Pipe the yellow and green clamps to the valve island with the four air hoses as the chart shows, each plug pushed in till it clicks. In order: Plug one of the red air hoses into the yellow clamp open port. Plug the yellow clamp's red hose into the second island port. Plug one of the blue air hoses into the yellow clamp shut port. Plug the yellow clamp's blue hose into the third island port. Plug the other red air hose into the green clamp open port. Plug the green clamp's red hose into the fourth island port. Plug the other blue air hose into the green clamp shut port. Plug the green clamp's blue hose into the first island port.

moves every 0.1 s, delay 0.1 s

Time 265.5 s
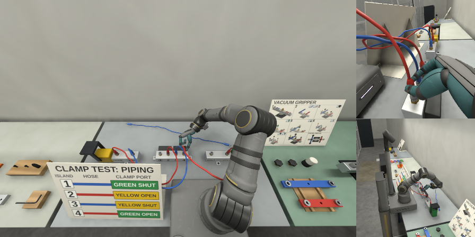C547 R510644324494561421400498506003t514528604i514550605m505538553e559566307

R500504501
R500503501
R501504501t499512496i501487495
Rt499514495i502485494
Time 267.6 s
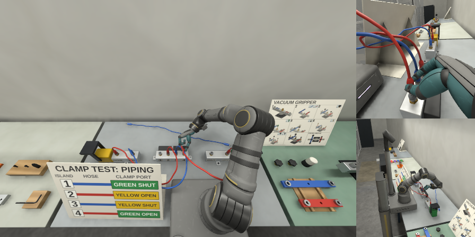C547 R509646325494561421400499506002t515529604i513549605m505538553e559567308

R501502500
R502503500
R503503501
R504503501
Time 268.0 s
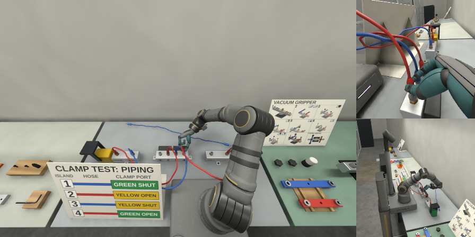C547 R509646325494561421400498506002t515529604i513549605m505538553e559568308

hold
hold
hold
hold
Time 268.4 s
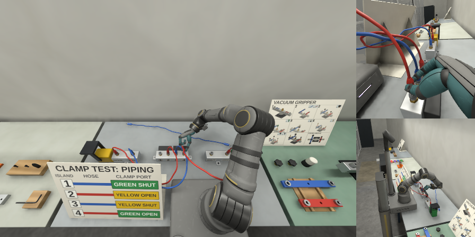C547 R509646325494561421400498506001t515529604i513549605m505538553e559568308

R502501500
R501500500
R501499500t498523490
R500500499
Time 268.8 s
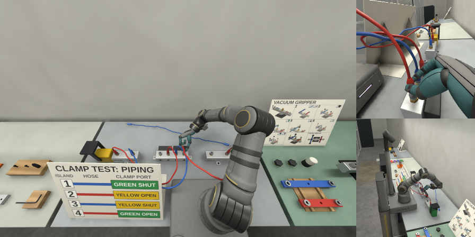C547 R510646325494561421400498506001t514529604i513549605m505538553e559568308

hold
R500501499
R500502500
R500503500
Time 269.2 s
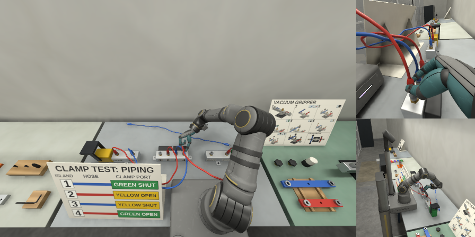C547 R509645324494561421400498506002t514529604i513549605m505538553e559567307

R500504500
R500504500
R500505500
R501505500
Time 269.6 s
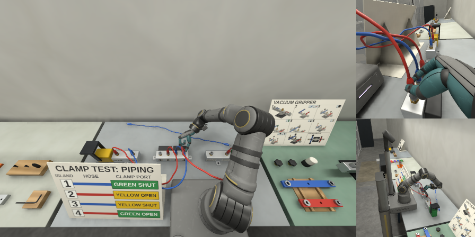C547 R509646324494561421400498506002t514529604i513549605m505538553e559567308

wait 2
Rt496522490
hold
R501502501
R501499501
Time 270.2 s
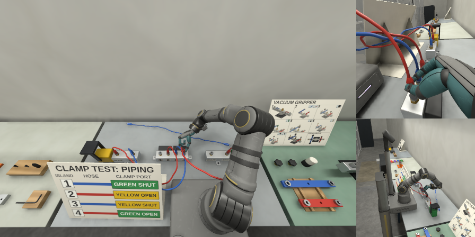C547 R509646324494561421400498506001t515529604i513549605m505538553e559568308

R501497501
R501496500
R501496499
R500497499t498520492i504477489
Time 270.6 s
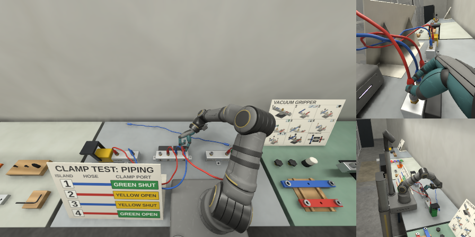C547 R509645324494561421400499506002t512529604i513549605m505538553e559567307

Rt501517494i504479491
Rt504508498i502487495
Rt507508498i501490496
Rt508510498
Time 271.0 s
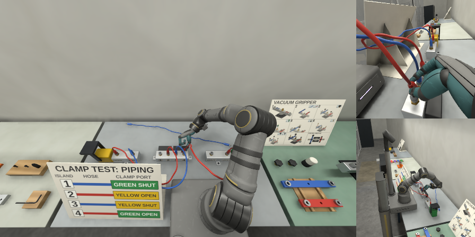C547 R509645324494561421400499506001t505529603i514547605m505538553e559566307

Rt507511497
hold
hold
hold
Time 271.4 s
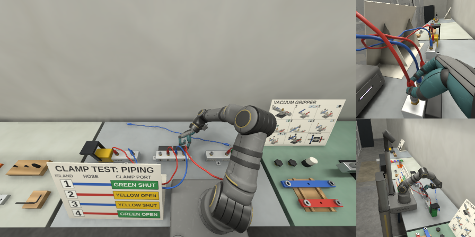C547 R509645324494561421400498506003t510527604i514548605m505538553e559566307

hold
hold
R502500500
R503500499
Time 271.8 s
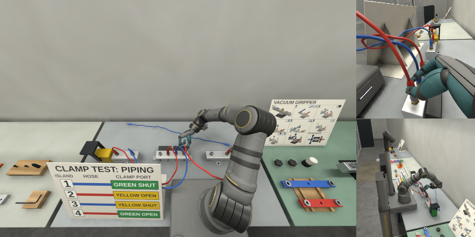C547 R509645324494561421400498506003t511527604i514548605m505538553e559566307

hold
R503500499
hold
R502501500t503512496i501490496
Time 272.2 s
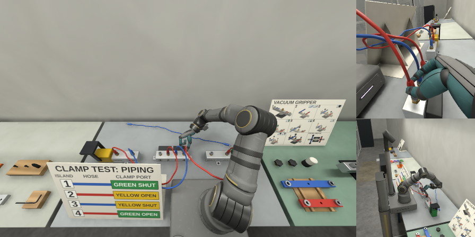C547 R510645324494561421400498506003t511527604i514548605m505538553e559566306

R501502500
hold
R500503500
R500503500
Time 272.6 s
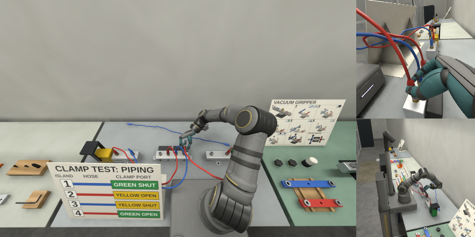C547 R510645324494561421400498506003t512528604i513549605m505538553e559567307

R499503501
R499503501t503511497
R498502501t503512496i502488495
R499502501t503515495i503485494
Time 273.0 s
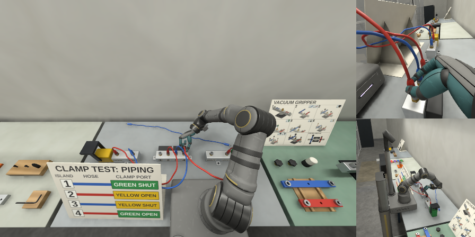C547 R510646324494561421400498506003t512528604i513549605m505538553e559567307

Rt502518494i503483493
R500501501t502520492i503481491
Rt502522491i504478490
Rt502524489i504476488
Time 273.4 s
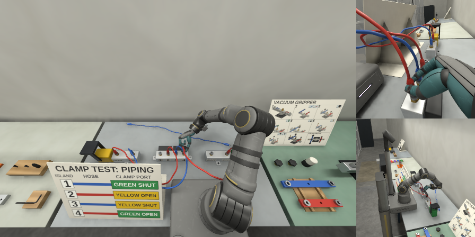C547 R509646324494561421400498506002t514528604i514549605m505538553e559568308

hold
hold
hold
R501502501t501524489i504475487
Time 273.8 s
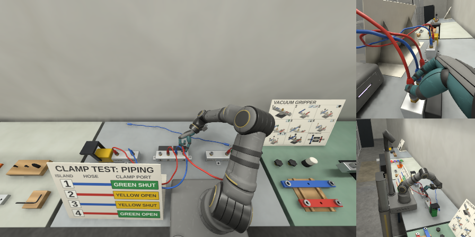C547 R509647324494561421400498506002t514529604i514549605m505538553e559568308

R501503501501500500500
R501503500505502499500
R501502499510504498500
R501501499516507497500
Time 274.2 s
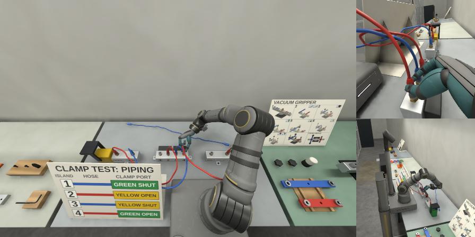C547 R509647324494562422400499506002t514529604i514549605m505538553e559568308

R501499498519508496500
R501499498522509496500
R501499498522509495500
R501499498523509495500
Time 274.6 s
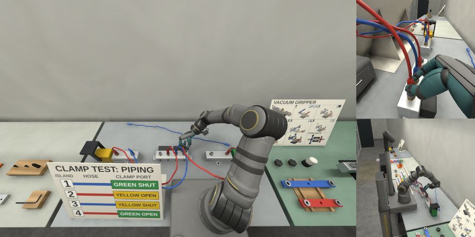C547 R509647324491576436401500514002t514529604i514549605m505538553e559559299

R501499498522509495500
R501500497522509496500
R501500498522509496500
R501500498521508496500
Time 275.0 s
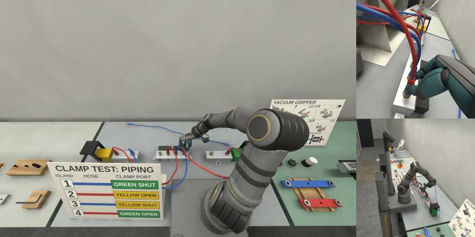C547 R509647324490590458403500525002t514529604i514549605m505538553e555550287

R501501498518507496500
R501501499512505497500
hold
hold
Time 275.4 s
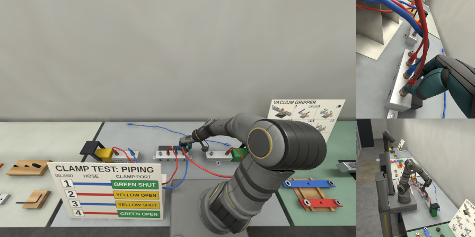C547 R509647324491597479405499533002t514529604i514549605m505538553e548545276

hold
hold
R502502502t501525488i504474486
R503502503
R503503503
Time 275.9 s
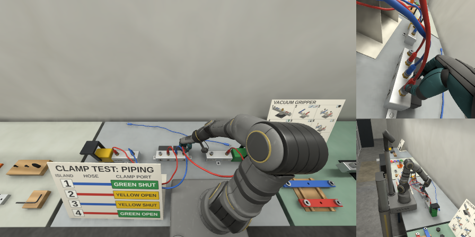C547 R509647324491598481406498533001t514529604i514549605m505538553e547545275

R502505503
R502505502
hold
hold
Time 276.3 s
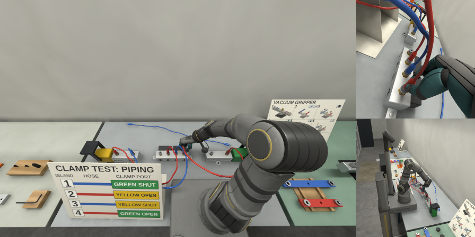C547 R510648324491598480406498533001t514529604i514549605m505538553e548545276

hold
R502505502t502528486i505470483
R502508502t502529485i505470482
R502509502
R502511501
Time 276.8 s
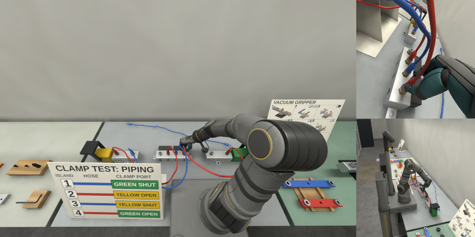C547 R510648325491598481406498533001t514530603i514549605m505538553e548545277

R501510500
R501509500e510504507
R501509500
hold
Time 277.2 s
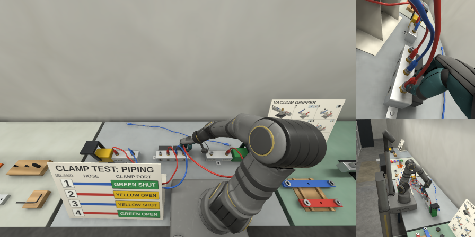C547 R510650325491598481406498533001t513530603i514549605m505538553e550546278

hold
hold
R501503500t503527487i505472485
R501501500t502520492i504478490
R501499500t501515494i502483493
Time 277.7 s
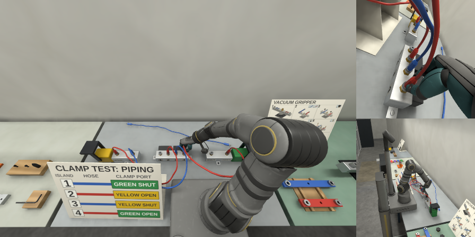C547 R510650325491598481406498534001t513530603i514549605m505538553e551546278

R501497501t501512496i502486495
R501497501t501510497i502488496
Rt501507498i502492497
Rt500503499i500497499
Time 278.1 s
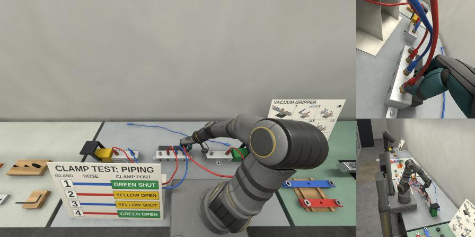C547 R510649324492598481406499533003t513528604i513550605m505538553e550546277

Rt500500499i499500500
Rt500499500i499501500
Rt500499500i500501500
Rt500498500i500502499
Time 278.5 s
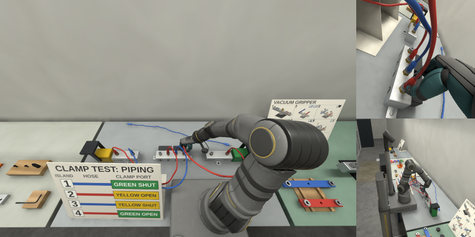C547 R510649325492598481406499534006t513527604i513552606m505538553e550546277

Rt500498500i500502500
Ri500502500
Rm500499502
R501496503t500499501m500500504
R503492507i500501500m500498505
R504487511t500499500m500500506
R505484514t500497500i500502500m500500504
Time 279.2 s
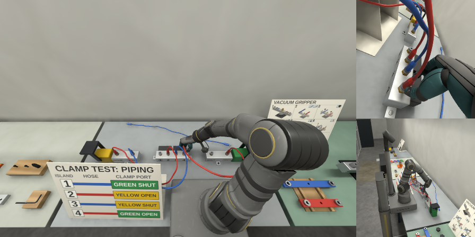C547 R510648325492598481406499533009t512524605i513555605m505537556e549546277

R505483515t500495500i500504500m500501504
R505484514m500500502
R504488510m500500502
hold
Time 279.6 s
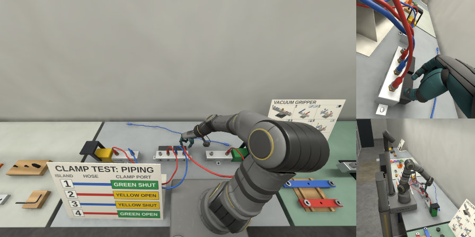C547 R512643330492598481406499534014t512520605i513558606m505537561e548545276

hold
hold
hold
R503493506500502498500
R507487512500504496500
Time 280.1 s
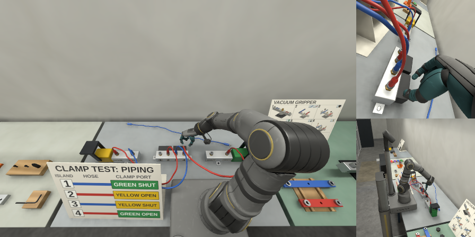C547 R512641331492598481406499533016t512519605i513559606m505536562e548545276

R512485518500509493500
R517490521500512490500
R521496522500516487500
R523502522499517485500
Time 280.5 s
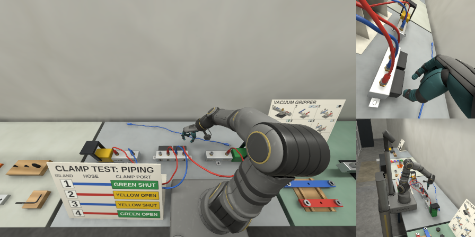C547 R516638336497598481409505541016t512519605i513559606m505536562e546544274

R523506521500518484500
R524510520500519484500
R524512518501519483500
R524513517502519483500
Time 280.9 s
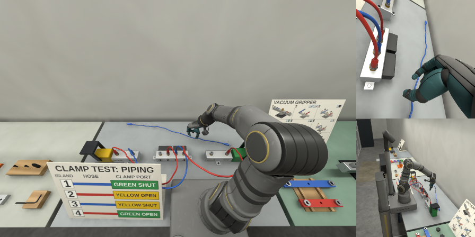C547 R523639342510597479421520558016t512519605i513559606m505536562e546545275

R524513515502519483500
R524513514503518483500
R525513513503518483500
R525513512504518483500
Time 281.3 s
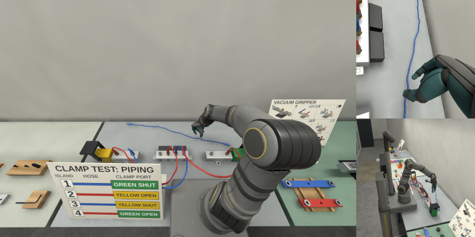C547 R532643347524594477441533574016t512519605i513559606m505536562e546545277

R525512510505518483500
R526511509506518482500
R527511507507518482500
R527511505507517483500
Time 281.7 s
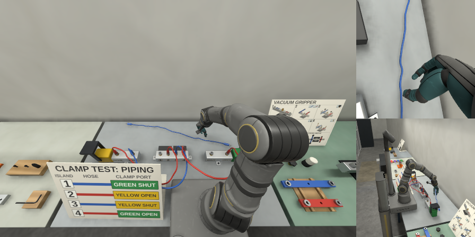C547 R541647351536590475464538585016t512519605i513559606m505536562e544546281

R528510503508517483500
R529510501508517483500
R529509500510517483500
R530509499511516483500
